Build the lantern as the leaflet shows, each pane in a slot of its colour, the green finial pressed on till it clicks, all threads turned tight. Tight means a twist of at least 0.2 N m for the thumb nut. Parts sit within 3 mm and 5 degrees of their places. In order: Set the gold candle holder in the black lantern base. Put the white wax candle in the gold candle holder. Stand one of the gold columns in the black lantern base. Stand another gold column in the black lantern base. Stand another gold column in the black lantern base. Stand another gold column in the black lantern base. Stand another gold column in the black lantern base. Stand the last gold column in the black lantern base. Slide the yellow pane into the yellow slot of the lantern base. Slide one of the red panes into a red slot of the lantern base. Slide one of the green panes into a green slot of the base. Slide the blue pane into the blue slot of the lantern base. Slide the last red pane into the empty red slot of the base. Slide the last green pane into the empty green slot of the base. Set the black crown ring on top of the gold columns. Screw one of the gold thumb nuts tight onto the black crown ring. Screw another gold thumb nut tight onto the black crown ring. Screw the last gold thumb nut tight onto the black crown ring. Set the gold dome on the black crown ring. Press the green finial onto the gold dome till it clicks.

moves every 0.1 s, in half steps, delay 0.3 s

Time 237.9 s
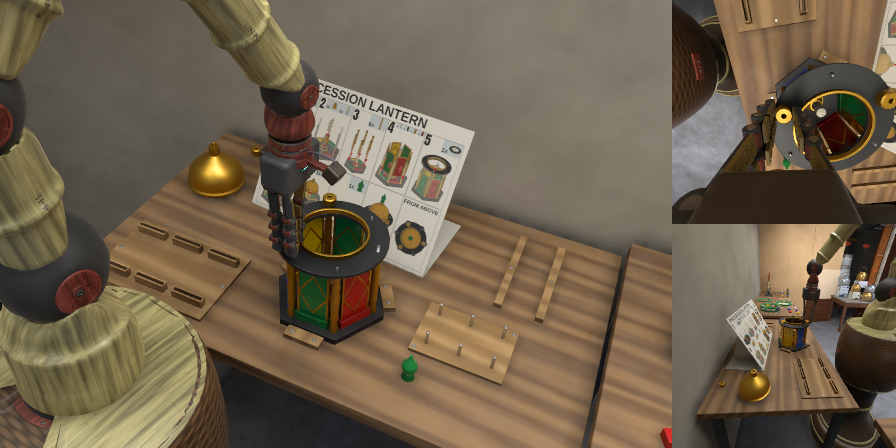C540 R492682455501600500560500580023e445534405

R500498496500610500500
R500498496500610500500
R498498495500612500500
R498498495498612499500
R497498497498610499500
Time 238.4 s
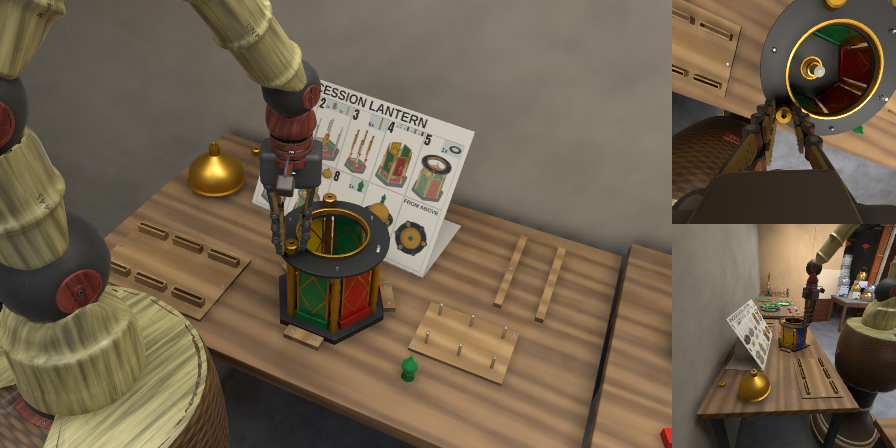C540 R492682456500600500599500488023e446534405

R497498497500610500500
R497498497500612500500
R497498497498612499500
R497498497498610499500
R496498498500610500500
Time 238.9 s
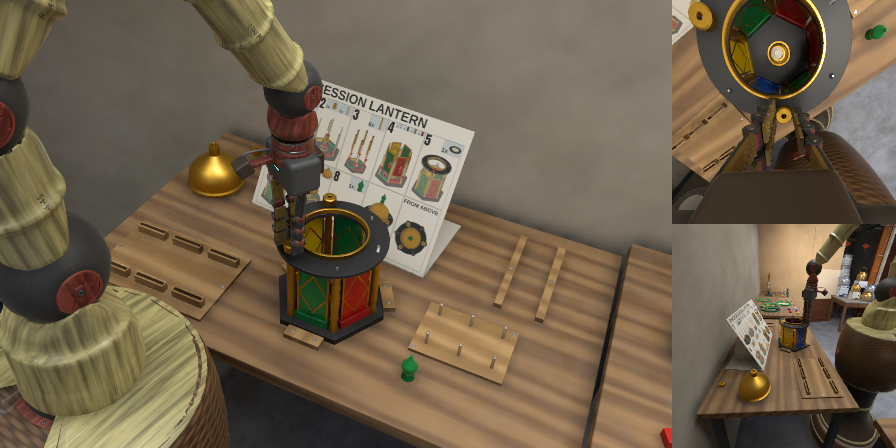C540 R493682455500600500539500408023e446534405

R496498498500612500500
R496498498500612500500
R496498498500610500500
R498498499500610500500
R498498499500610500500
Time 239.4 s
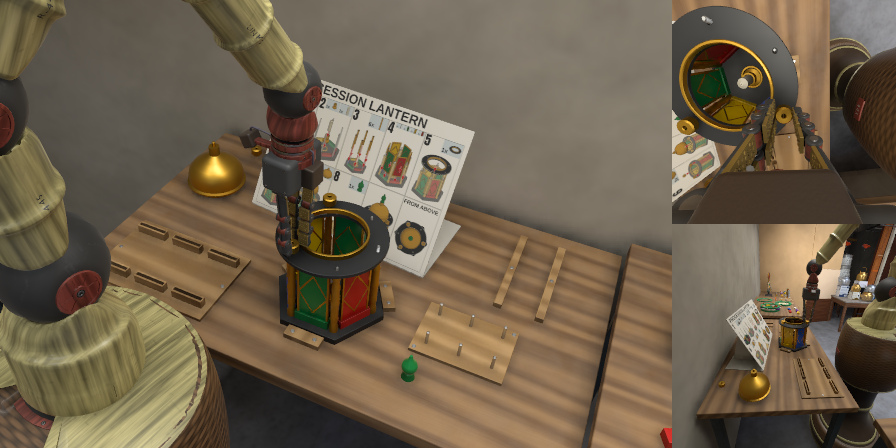C540 R492682455500600500440500420023e446534405

R498498499500610500513
R498498499500612500500
R498498499500604500500
R500498500500564500500
R501498498500522500500
